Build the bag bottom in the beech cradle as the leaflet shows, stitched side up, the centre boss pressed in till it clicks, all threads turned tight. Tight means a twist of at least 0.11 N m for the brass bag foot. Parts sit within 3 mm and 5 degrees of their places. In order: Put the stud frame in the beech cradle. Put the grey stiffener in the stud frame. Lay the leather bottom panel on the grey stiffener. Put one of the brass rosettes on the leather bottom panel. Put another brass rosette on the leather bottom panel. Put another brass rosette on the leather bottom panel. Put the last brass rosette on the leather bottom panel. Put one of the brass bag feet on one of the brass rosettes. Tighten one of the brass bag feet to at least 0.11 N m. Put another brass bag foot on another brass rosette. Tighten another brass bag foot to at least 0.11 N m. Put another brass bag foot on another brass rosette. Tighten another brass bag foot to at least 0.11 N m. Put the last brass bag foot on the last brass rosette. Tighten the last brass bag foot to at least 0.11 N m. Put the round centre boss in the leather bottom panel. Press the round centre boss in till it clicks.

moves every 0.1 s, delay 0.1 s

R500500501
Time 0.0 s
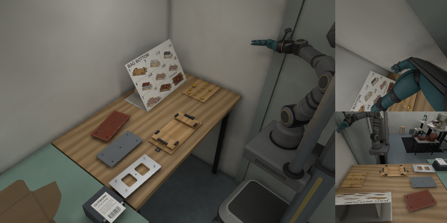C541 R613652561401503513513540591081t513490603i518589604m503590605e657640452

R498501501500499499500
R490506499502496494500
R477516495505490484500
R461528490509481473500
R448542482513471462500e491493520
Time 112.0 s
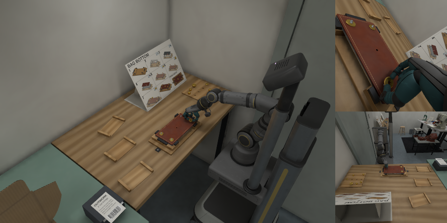C541 R533742510500600500405500533008t515524591i515552591m506537555e624683463

hold
hold
R500499501
R500497501
R501497500501501500500
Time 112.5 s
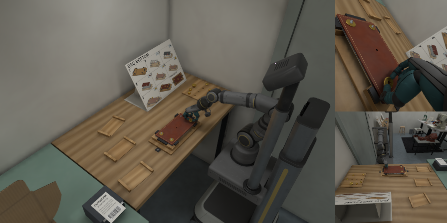C541 R533742510500600500406500533008t515524591i515552591m506537555e624683463

R502498500
hold
hold
R501500501
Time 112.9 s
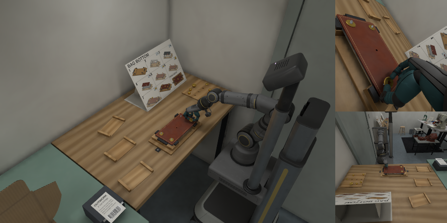C541 R534742510500600501406500534008t515524591i515552591m506537555e624683462

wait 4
R500501500499499500500
R500502500
R500503500
R499503501
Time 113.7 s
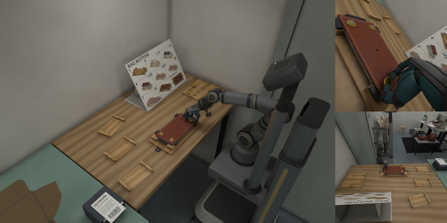C541 R534742510500600500406500533008t515524591i515552591m506537555e625683462

R499503501
R500503501
R500503501t500504497i500498499
R500504501
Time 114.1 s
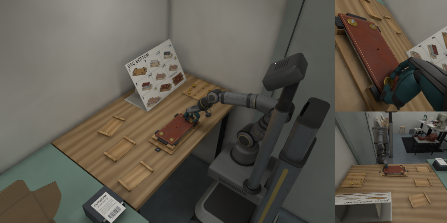C541 R534743510500600500405500533008t515524591i515552591m506537555e624683463

R500504501
R500504501
hold
hold
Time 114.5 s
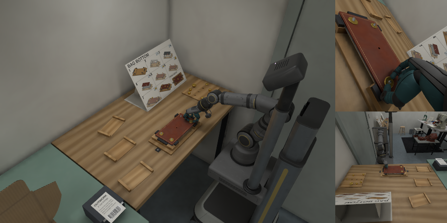C541 R534744510500600500405500533008t515524590i515553592m506537555e624683463

hold
hold
Rt500501499i500498499
Rt500500501i500499500
Rt500499500i500501500
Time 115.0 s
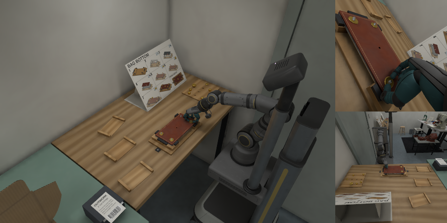C541 R534745510500600500405500533008t515524590i515553591m506537555e624683463

Rt500498500i500502500
Rt500497500i500503500
Rt500497500i500503500
Rt499494501i499507500m500500503
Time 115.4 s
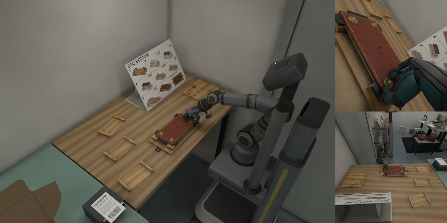C541 R534745510500600500405500533012t515522591i515556592m506537555e624683463

Rt499495500m500500505
Rt499497500m500500505
Rm500500505
R500497501
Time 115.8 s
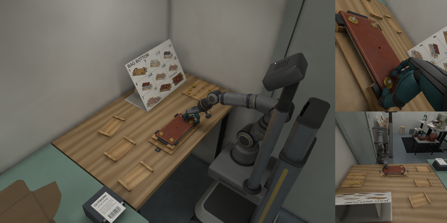C541 R534745510500600500405500533020t514517591i514562592m506537559e624683463

R500491501
R501486506500501500500
R504482515500503500500
R509483528500505500500
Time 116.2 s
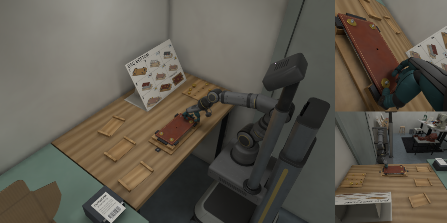C541 R534742511500600500406500533020t514517591i514562592m506537562e624683462

R514485542500507500500
R518490554500509500500
R520495561500510500500
R522499564500511500500
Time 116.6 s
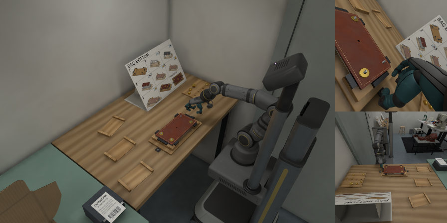C541 R538737524500600499409500541020t514517591i514562592m506537562e622682464

R523501566501511499500
R523501566501511499500
R522501566501511500500
R522501565500511500500
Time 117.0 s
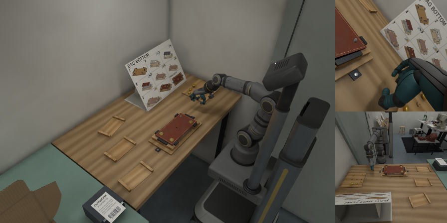C541 R545737542500600500413500550020t514517591i514562592m506537562e617679471

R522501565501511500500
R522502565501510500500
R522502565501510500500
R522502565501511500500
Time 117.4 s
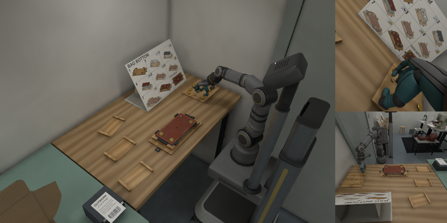C541 R553737566500600500421500561020t514517591i514562592m506537562e610678482

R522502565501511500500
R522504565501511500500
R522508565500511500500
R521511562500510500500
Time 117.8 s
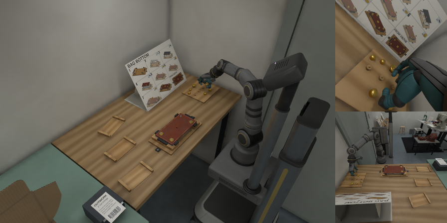C541 R560738587500600500429500570020t514517591i514562592m506537562e603679495

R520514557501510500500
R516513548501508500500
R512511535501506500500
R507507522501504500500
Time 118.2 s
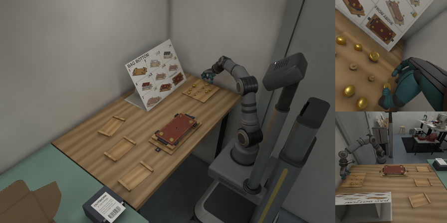C541 R566742606500600499437500577020t514517591i514562592m506537562e598684510

hold
hold
hold
hold
hold
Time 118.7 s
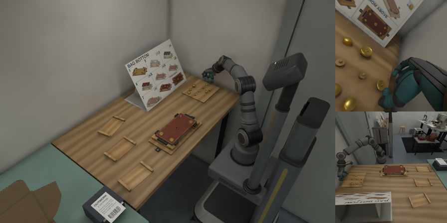C541 R568744610500600500439500579020t514517591i514562592m506537562e597686514

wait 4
R499503500
R499507500
R499513500
R499517500
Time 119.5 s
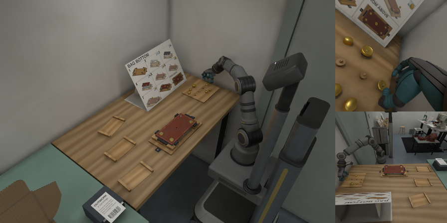C541 R567745609500600500439500579020t514517591i514562592m506537562e597686514

R500516500
R500513500
R500508500
hold
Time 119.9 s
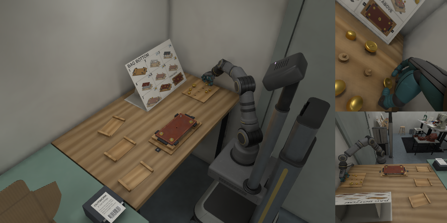C541 R567750609500600500439500579020t514517591i514562592m506537562e597686515

hold
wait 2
Rt500505500i500495500
hold
Ri501495500
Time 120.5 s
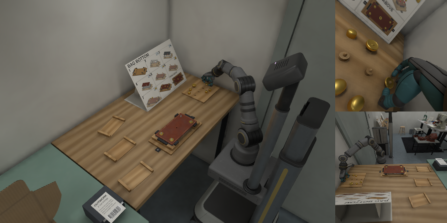C541 R567751609500600500439500579020t514517591i514562592m506537562e597687515

Ri501495500
Rt500502500i500495500
Ri500495500
Ri500499500
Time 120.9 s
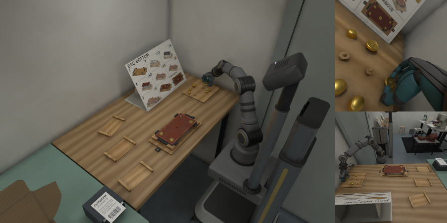C541 R567751609500600500439500579011t514522591i515555592m506537562e597687515

Rt500500499i500498499
Rt501502498i501497498m500500497
hold
Rt501504499i501496499
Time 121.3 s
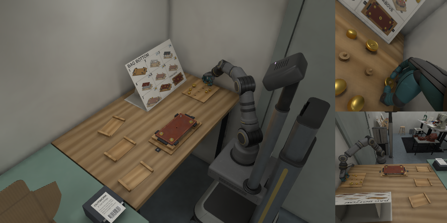C541 R567751609500600500439500579010t514522590i515553591m506537561e597687515

Rm500500497
hold
Rt500503499m500500497
Ri500496498m500500497
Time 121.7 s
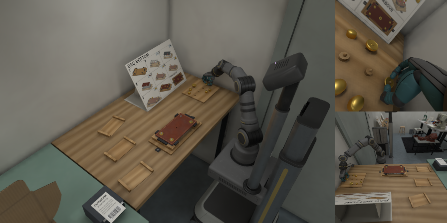C541 R567751609500600500439500579009t515524590i515553592m506537557e597687515

hold
hold
R500497501
R499492500
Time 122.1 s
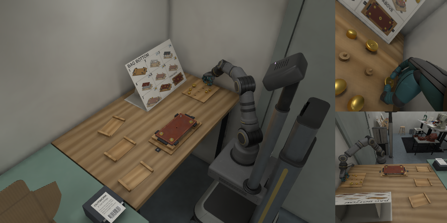C541 R567751609500600500439500579009t515524590i515553591m506537555e597687515

R497485496500499500500
R494479489500498500500
R488478478500496500500
R482479467499494500500
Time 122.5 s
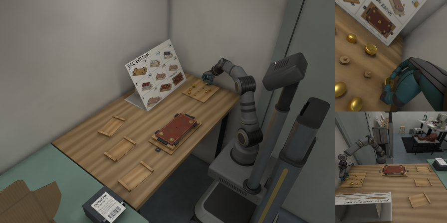C541 R567747608500600500438500578009t515524591i515552591m506537555e597686513

R476484455499492500500
R472488447499491500500
R469492442500490500500
R468494441500490500500
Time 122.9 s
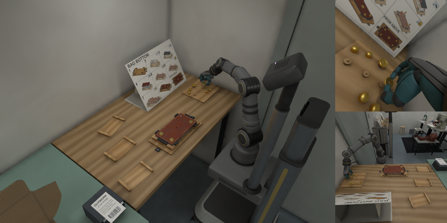C541 R560741595500600500432500573009t515524591i515552591m506537555e599681503

R468495441500490500500
R468494441499490500500
R469494441499490500500
R469494441499490500500
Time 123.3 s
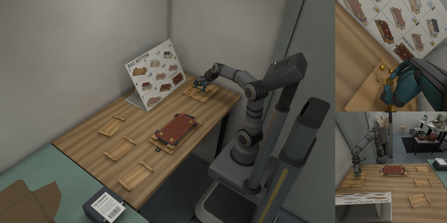C541 R549739576500600501424499565009t515524591i515552591m506537555e604678491

R469495441499490500500
R468495441500490500500
R468496441500490500500
R468497440500490500500
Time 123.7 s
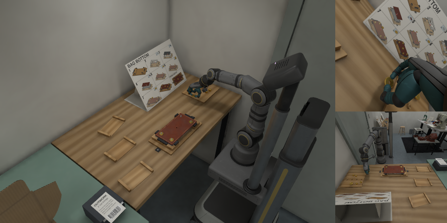C541 R539737556500600500417500556009t515524591i515552591m506537555e609678482

R469498440499490500500
R469500441499491500500
R471500445499491500500
R473501450499492500500
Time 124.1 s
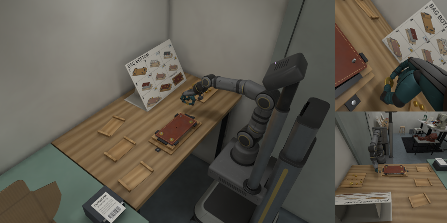C541 R529737536500600501412500547009t515524591i515552591m506537555e613678477

R479501461499493500500
R485501473
R492500485500497500500
R496500494
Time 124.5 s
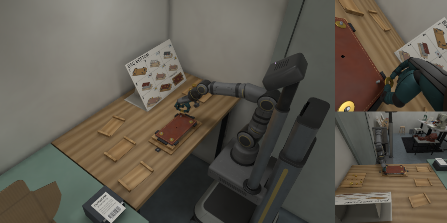C541 R521737522500600500408500540009t515524591i515552591m506537555e613678476

hold
hold
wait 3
R500500502
hold
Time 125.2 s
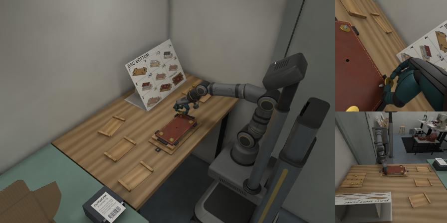C541 R520737520500600500408500539009t515524591i515552591m506537555e613678476

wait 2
Rt499502499
R500501501
R500503501
R500505501
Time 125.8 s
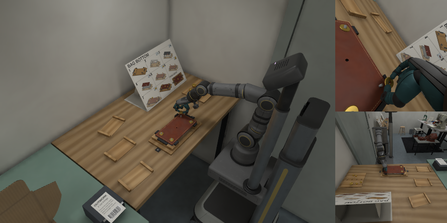C541 R520737521500600500408500539009t514524591i515552591m506537555e613678476

R500506500499500500500
R500507500
R500507500
R500508501
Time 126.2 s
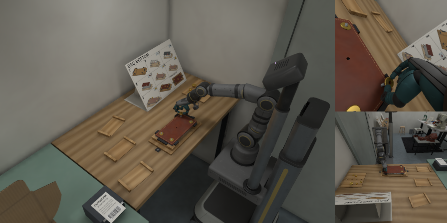C541 R520739520500600500408500539009t514524591i515552591m506537555e613678476

R500507501
R500506501
R500505500
R500504500
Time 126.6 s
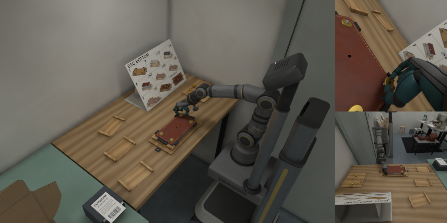C541 R520741521500600500408500539009t514524591i515552591m506537555e613678477

R500504500
R500503501
R500503501
R500504501
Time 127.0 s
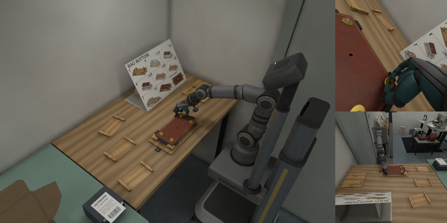C541 R520743520500600500408500539009t514524591i515552591m506537555e613678477

R500505501
hold
hold
hold
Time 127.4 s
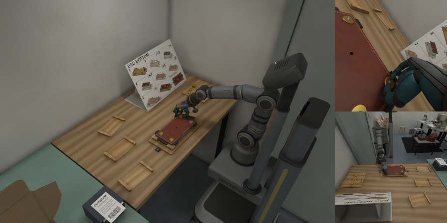C541 R520744520500600500408500539009t514524591i515552591m506537555e612678477

hold
Rt500501499i500498500
Rt500499500i500499500
Ri500501500
Rt500498500i500502499
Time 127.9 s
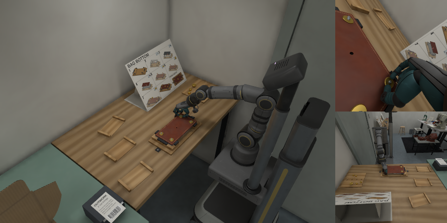C541 R520744520500600500408500539009t514523591i515553592m506537555e612678477

Rt500497500i500503500
Ri500503500
Rt499494500i499507500m500500503
Rt500496500m500500505
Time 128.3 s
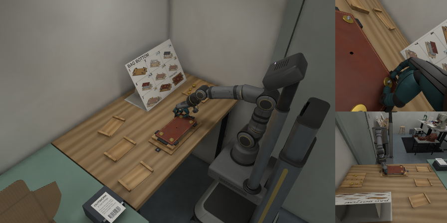C541 R520744520500600500408500539014t514520591i515556591m506537555e612678477

Rm500500505
Rm500500505
R500498501
R500495501
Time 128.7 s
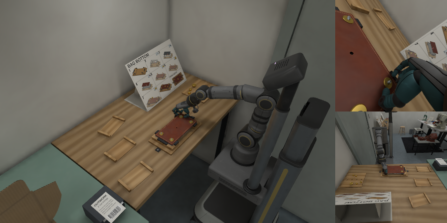C541 R520744520500600500408500539020t514517591i514561591m506537560e612678477

R500488501
R500481500
R500478500
R500480501
